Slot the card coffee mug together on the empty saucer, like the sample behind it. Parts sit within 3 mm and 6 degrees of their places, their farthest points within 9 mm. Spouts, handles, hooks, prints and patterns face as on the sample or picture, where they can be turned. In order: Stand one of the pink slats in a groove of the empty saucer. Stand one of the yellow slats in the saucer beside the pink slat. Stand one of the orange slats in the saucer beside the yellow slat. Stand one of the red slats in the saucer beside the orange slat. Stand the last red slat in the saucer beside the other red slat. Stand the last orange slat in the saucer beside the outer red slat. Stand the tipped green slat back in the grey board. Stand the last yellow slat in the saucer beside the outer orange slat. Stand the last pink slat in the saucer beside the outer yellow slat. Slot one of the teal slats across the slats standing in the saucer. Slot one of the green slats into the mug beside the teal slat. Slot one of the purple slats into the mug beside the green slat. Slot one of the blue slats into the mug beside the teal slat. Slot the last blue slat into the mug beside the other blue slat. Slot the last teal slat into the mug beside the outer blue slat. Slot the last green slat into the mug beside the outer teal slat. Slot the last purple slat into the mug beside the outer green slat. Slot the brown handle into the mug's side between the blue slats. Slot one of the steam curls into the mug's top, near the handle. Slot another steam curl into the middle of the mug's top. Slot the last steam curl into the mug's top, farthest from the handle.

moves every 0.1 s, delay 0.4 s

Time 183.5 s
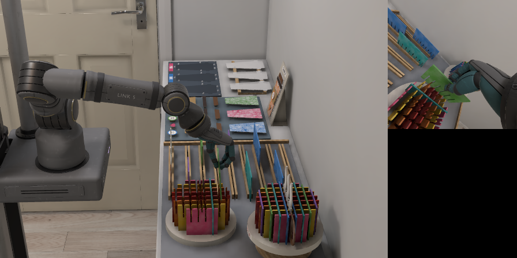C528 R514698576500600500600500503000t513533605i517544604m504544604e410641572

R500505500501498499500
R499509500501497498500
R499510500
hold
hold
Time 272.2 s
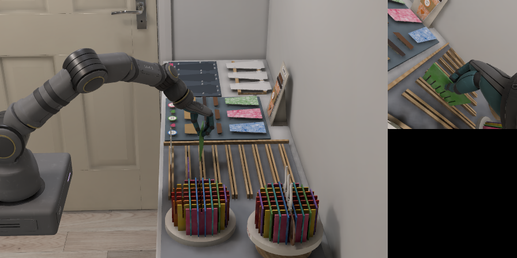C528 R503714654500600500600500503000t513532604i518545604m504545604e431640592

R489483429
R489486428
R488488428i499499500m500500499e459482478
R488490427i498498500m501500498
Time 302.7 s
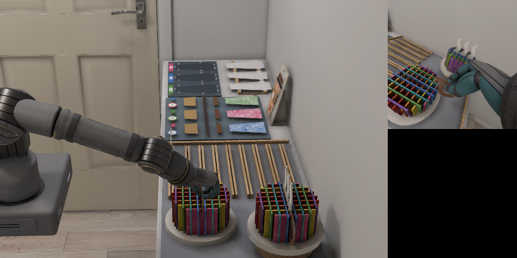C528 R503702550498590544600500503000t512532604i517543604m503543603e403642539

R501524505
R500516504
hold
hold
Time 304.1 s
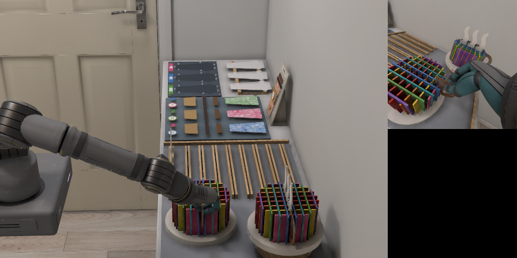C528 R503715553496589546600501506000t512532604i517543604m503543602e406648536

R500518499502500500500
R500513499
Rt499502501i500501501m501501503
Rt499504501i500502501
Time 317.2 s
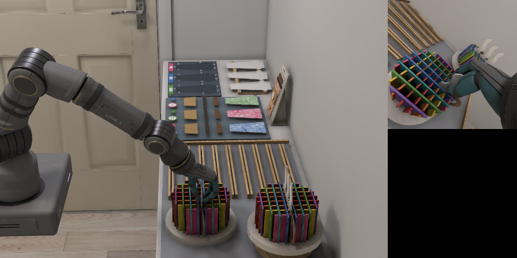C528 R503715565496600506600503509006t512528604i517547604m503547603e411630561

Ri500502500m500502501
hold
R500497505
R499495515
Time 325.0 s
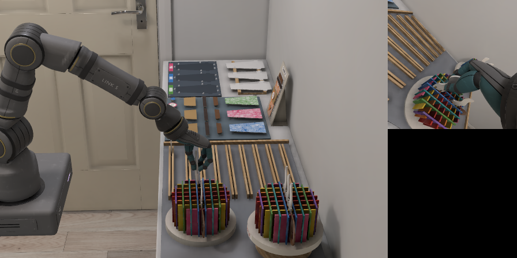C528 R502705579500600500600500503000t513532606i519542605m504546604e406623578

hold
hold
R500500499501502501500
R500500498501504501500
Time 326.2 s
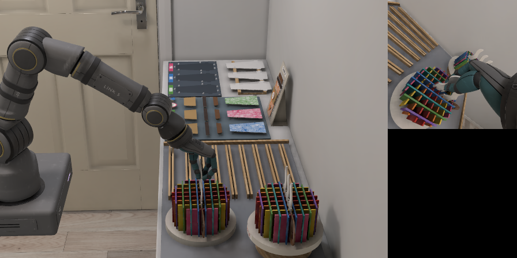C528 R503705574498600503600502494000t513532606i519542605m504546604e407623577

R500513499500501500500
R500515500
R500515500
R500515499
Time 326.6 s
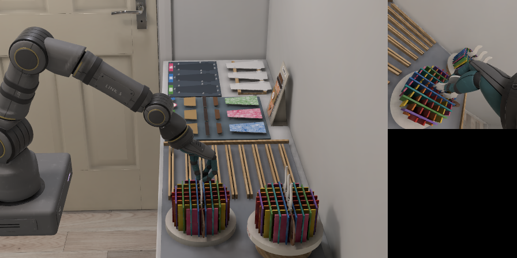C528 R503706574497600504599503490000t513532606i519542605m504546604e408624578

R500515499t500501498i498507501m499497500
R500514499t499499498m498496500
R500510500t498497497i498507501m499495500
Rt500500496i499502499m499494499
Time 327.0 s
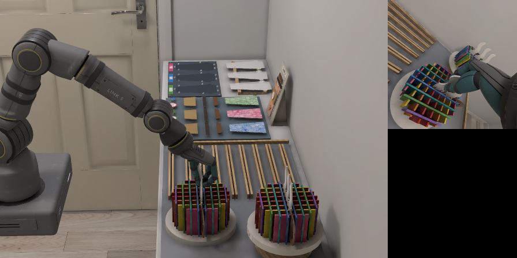C528 R503711574497600503599503490000t512532606i519542605m504545604e410624577

R500503500t501504497i500496498m501495498
R500502500t502508499i501495498
hold
hold
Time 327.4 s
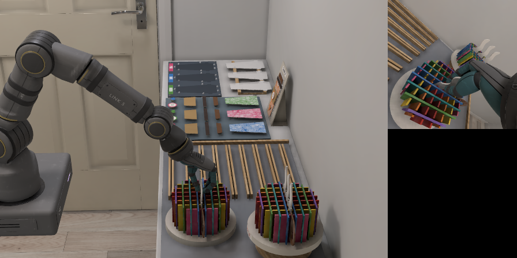C528 R503714574497600503599503490004t511529603i517549606m502542605e411625577

R500501500499500500500i500499500m501502499
R501502501498500501500m501502498
R501502501497500501500m501502498
R501501501496500501500i500498500m501499498
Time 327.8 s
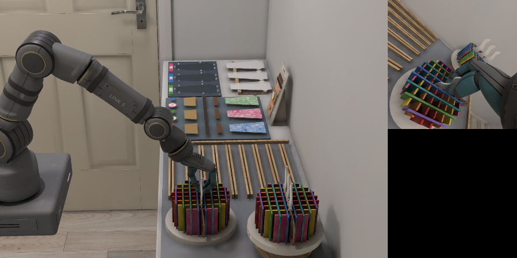C528 R503714573497600503599503490000t512531604i518544604m503543605e412625577

R501501500496500501500i500497499m500496498
R500501500496500501500i500495499m499493499
R500501500496500501500
R500501500496500501500
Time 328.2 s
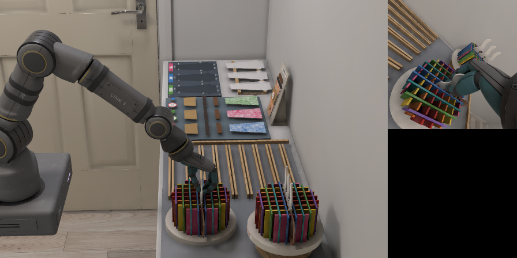C528 R503715574496600501599504490000t512533603i518545605m504547603e412625578

R501501501495500501500i500500499m500498500
R501501501496500501500i499503500m501498499
R501501500496500501500i499506500m501497498
R501501500496500501500i499503499m501496497
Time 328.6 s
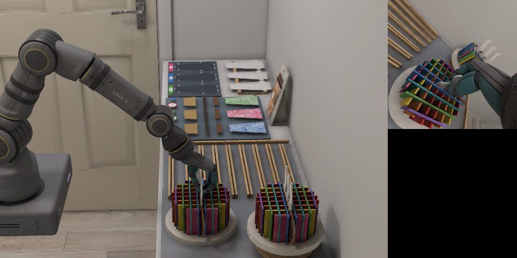C528 R503715574495600496599504490000t512532604i518543605m503544604e412625581

R501501501496500501500i500499500m501495497
R500501500496500501500i501497500m500494497
hold
R500501500
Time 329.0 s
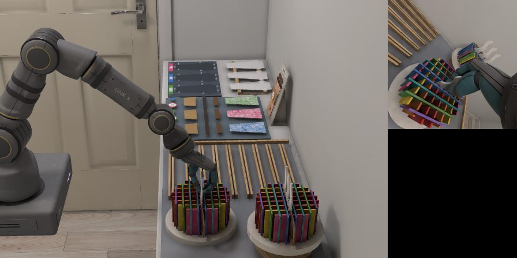C528 R503715574494599492599505490001t512532604i517547604m504545604e413626583

hold
hold
hold
Rt501503499m500499500
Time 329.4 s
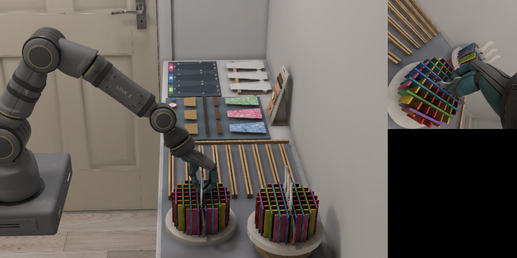C528 R503715574494599488599505490000t512532604i518545604m504544604e413626584

Rt501500500m500499500
Rt500499500i500501500m500501500
Rt500498500i500502500m500502500
Rt500498500i500503500m500503500
Rt500497500i500504500m500503500
Rt500494500i500508500m500507500
Ri500507501m500507501
Rt501496501
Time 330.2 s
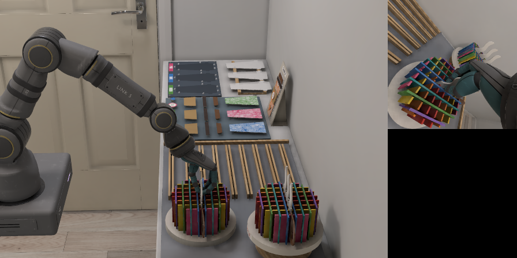C528 R503716574494599488599505490003t512530604i518546604m504546604e413626584

Ri500503501m500503501
hold
hold
R500498504
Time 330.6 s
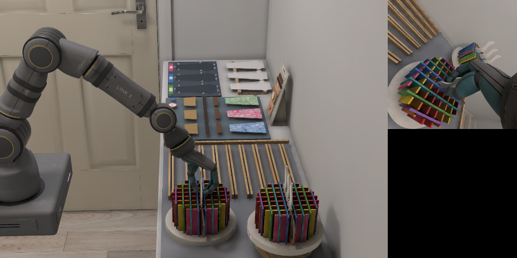C528 R503716574494599488599505490017t512524604i518554605m504554605e413626584

R500495513
R499492525
R498489535
R495489545
R491489553501499500500
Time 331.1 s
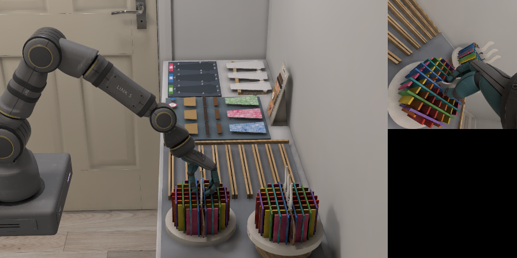C528 R503715575494599488599505490019t513523605i518555605m504555605e413626585

R486490560502498499500
R483492563503497499500
R481494565504496499500
R481497566504496499500
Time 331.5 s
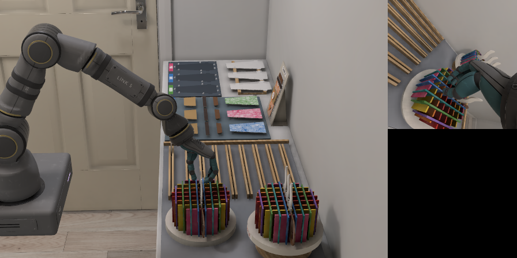C528 R501711590494599488599505490019t513523605i518555605m504555605e410624590

R481500566504496499500
R481504567503497498500
R481506567503497498500
R481508566503497498500
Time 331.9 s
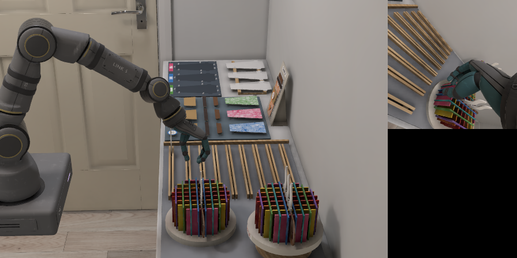C528 R495710611496600492600504494019t513523605i518555605m504555605e406623594

R481509566504496499500e503506518
R481510565504496499500
R481510564504496499500
R482509562503497499500
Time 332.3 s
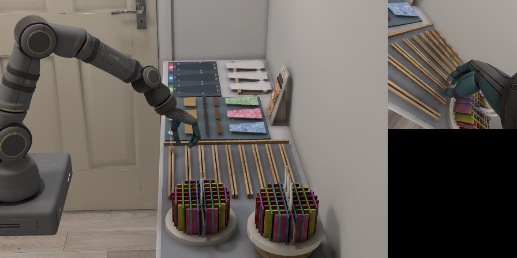C528 R490711629498600494600502497019t513523605i518555605m504555605e404623600

R485507554503497499500
R488506542
R492504528502498499500
hold
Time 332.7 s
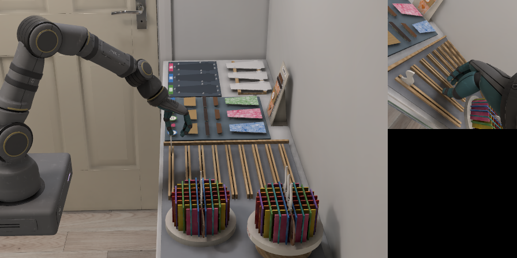C528 R484714650499600498600501501019t513523605i518555605m504555605e406626607

hold
hold
hold
hold
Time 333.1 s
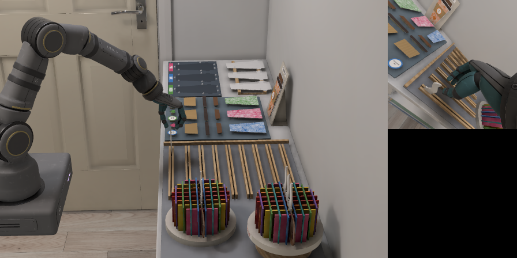C528 R481716661500600500600500503019t513523605i518555605m504555605e406628611

R500510499t500504499i500498499m500499499
R500521500t501512497i499493498m500497499
R501531500t500504500i500498500m500499500
R501535500t501510497i500494498m500497499
R501535499t502516493i500489496m500494498
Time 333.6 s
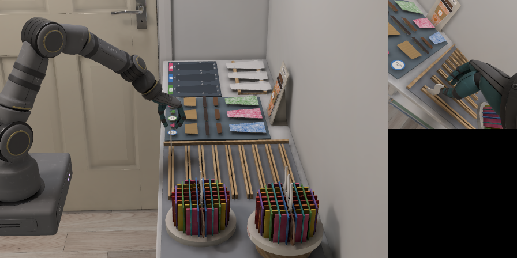C528 R481717662500600500600500503016t513525604i518554605m504554605e406628612

R500531499t500496501i500501501m500499501
R501521498t499492502m500501501
R501514498t499495502i500505502
Rt500496501
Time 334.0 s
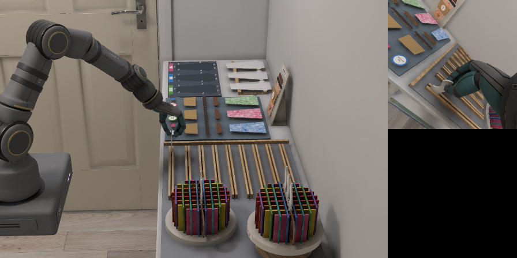C528 R480728662500600500600500504000t513535602i518546603m504550604e408632616

hold
hold
hold
Rt500506500i500492499m500492499
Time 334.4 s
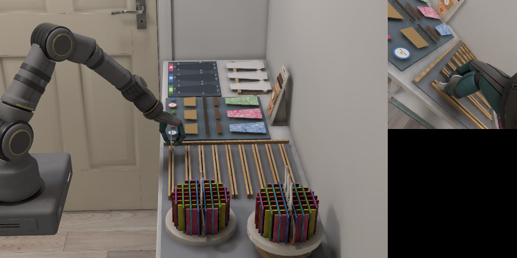C528 R481732662500600500600500504011t513528604i518552605m504552605e409634619

hold
hold
hold
Rt500503500i499497499m500498499
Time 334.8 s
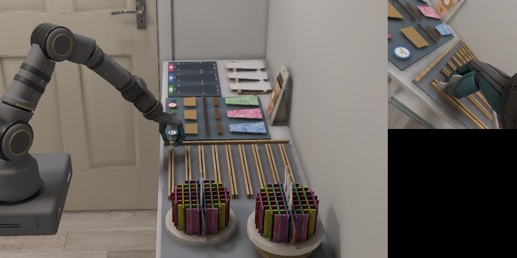C528 R481732662500600500600500504010t513528604i518550605m504551605e409634619

Rt500505500i499496499m500497499
Rt500506499i499496499m500497498
Rt500507498i500495499m500496498
Rt500508497i500495498
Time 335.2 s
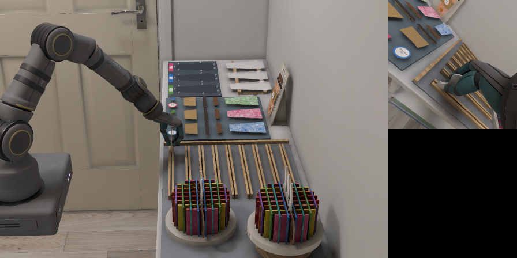C528 R481732662500600500600500504001t513531605i517544604m503545604e409634619

Rt500508496
hold
hold
hold
hold
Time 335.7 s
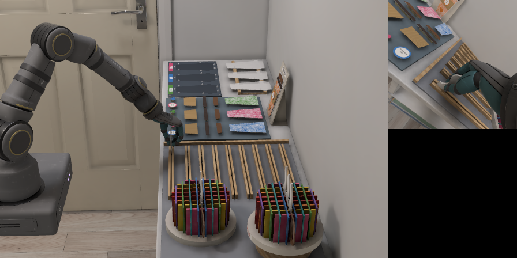C528 R481732662500600500600500504000t513532605i517543605m503544604e409634619

R501490499
R501479499
R501463498
R501453494
R505452480
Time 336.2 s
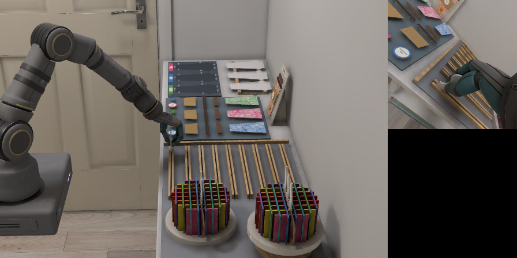C528 R481732662500600500600500504000t513532604i517543604m503543604e409634619

R510457463
R515466447
R517474438
R518479434
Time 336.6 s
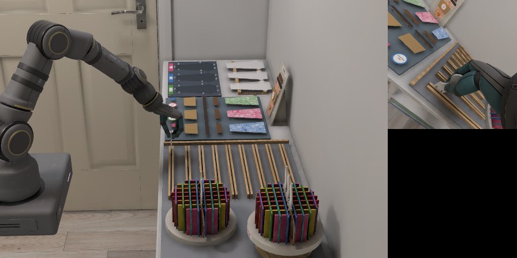C528 R481720660500600500600500504000t513532604i517543604m503543604e407629612

R518482432
R519485431
R519487430
R519490429
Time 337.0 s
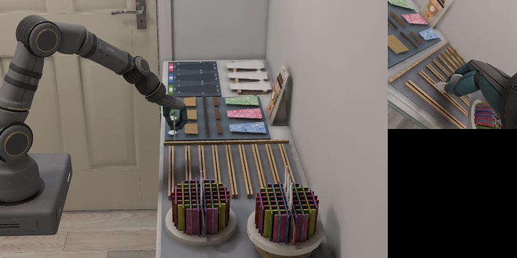C528 R486710643500600500600500504000t513532604i517543604m503543604e403624602

R519492429
R519495429
R519497430
R519499432
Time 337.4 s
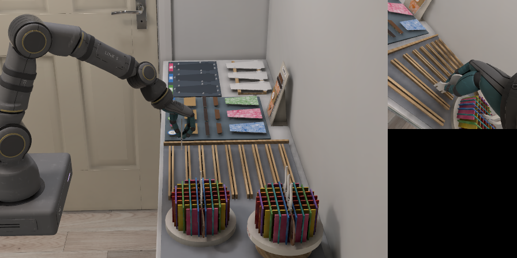C528 R491706624500600500600500504000t513532604i517543604m503543604e402621593

R518500436
R515501447
R511501460
R506501476
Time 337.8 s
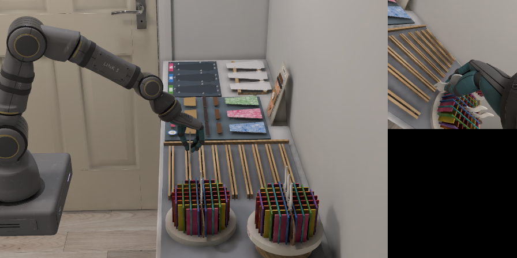C528 R497705603500600500600500503000t513532604i517543604m503543604e403621587

R503500488
hold
hold
hold
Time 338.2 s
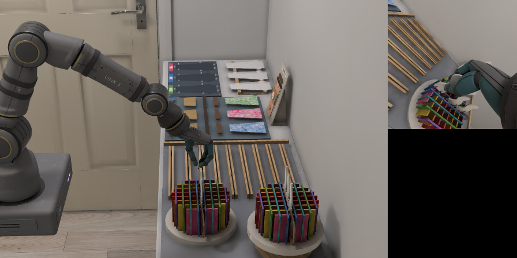C528 R502705586500600500600500504000t513532604i517543604m503543604e406622583

hold
hold
R500500500
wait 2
R500501497501498499500
R501502494501496499500
R501506493
R501510495
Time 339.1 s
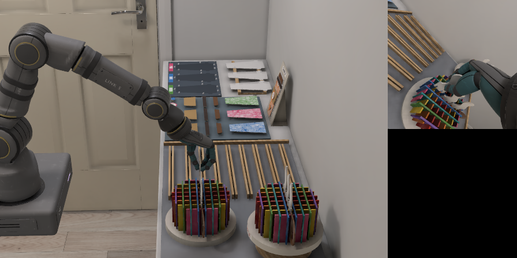C528 R502705585500600500600500504000t513532604i517543604m503543604e406623582

R500514498
R500515499
R500516500
R500516500
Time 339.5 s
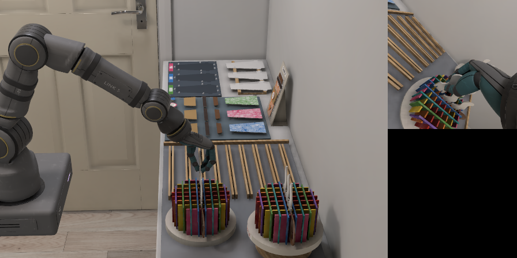C528 R502706584501600501600499507000t513532604i517543604m503543604e407623580

R500516500
R500515499
R500511500
hold
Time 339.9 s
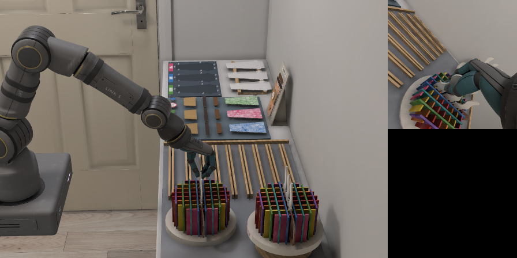C528 R502711583501600501600499507000t513532604i517543604m503543604e409624580

hold
hold
Rt500501500i500501500m500501500
Ri500501500m500501500
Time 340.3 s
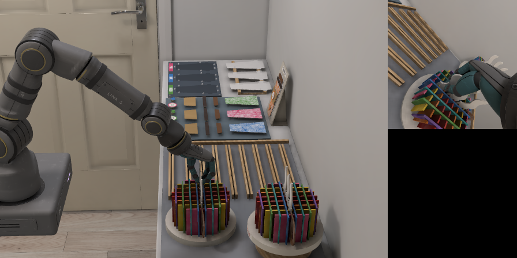C528 R502715583501600501600499507000t512532604i517543604m503543603e411625579

Rt500499500
Rt500499500m500501500
Rt500498500i500501500m500501500
R501499499t500498500i500502500m500502500
Rt500495500i500508500m500507500
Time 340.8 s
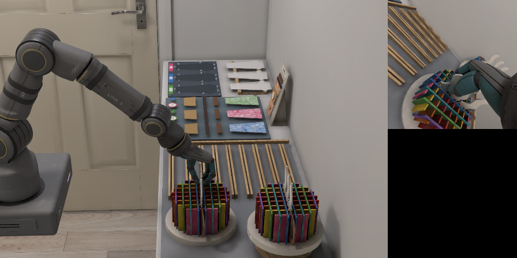C528 R502715583501600501600499507001t512531604i517545604m503544604e411625579

Rt501489500i500513501m500513501
Rt501484500i500518501m500516502
Rt500482500i500519501m500518502
Rt500486500i500515500m500515501
hold
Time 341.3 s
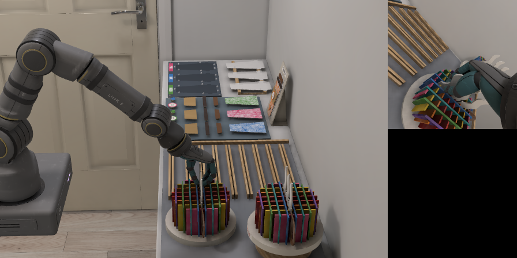C528 R502715583501600501600499507009t512527604i517549604m503549603e411625579

hold
hold
hold
hold
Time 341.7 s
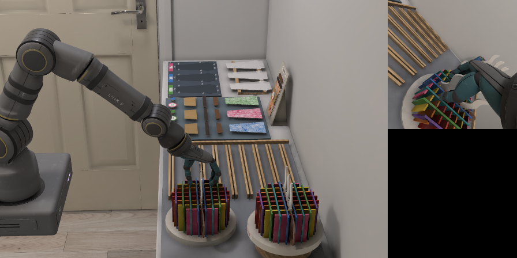C528 R502715583501600501600499507048t512509605i518570606m503569606e411625579

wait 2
R500497500
R500488500
R500478500
R500467500
R500460499
R499455499
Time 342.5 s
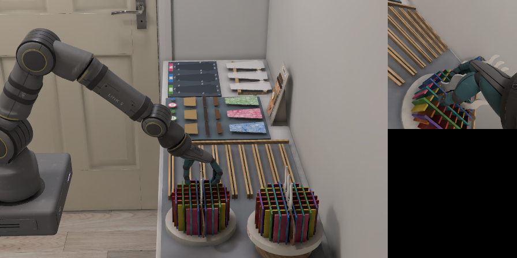C528 R502715583501600501600499507053t513506605i518572605m503571605e411625579

R497455496
R487463487500501500500
R477475476
R467487467
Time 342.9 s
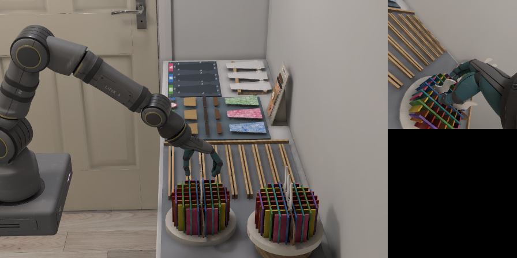C528 R502705583501600501600499507053t513506605i518572605m503571605e405622581

R462495462500501501500
R460500460499502501500
R461502461
R467502467
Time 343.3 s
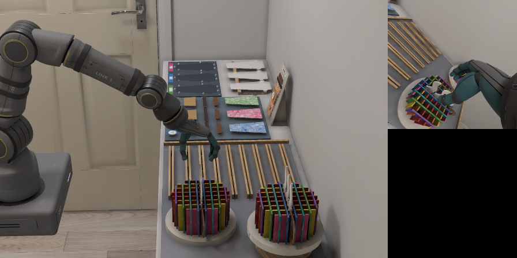C528 R498694579501600501600499506053t513506605i518572605m503571605e397620582

R474501475500501501500
R484501484
hold
hold
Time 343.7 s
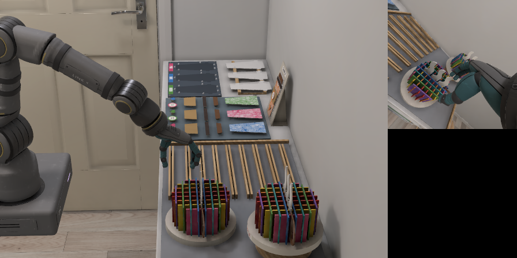C528 R485693566501600500600499504053t513506605i518572605m503571605e389618583

hold
hold
hold
hold
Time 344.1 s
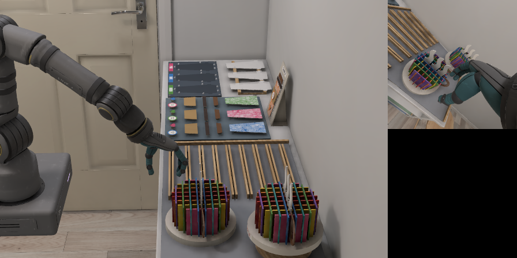C528 R480694562500600500600500504053t513506605i518572605m503571605e387618584

hold
hold
hold
hold
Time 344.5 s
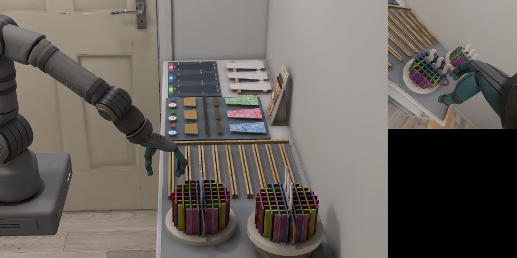C528 R480694562500600500600500504053t513506605i518572605m503571605e387618584

hold
hold
hold
hold
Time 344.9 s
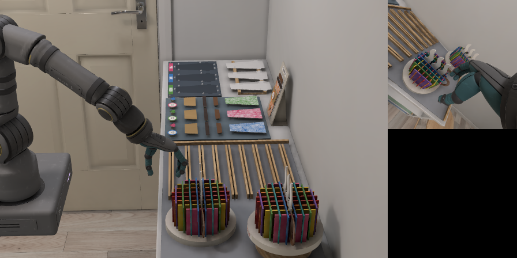C528 R480694562500600500600500504053t513506605i518572605m503571605e387618584

done
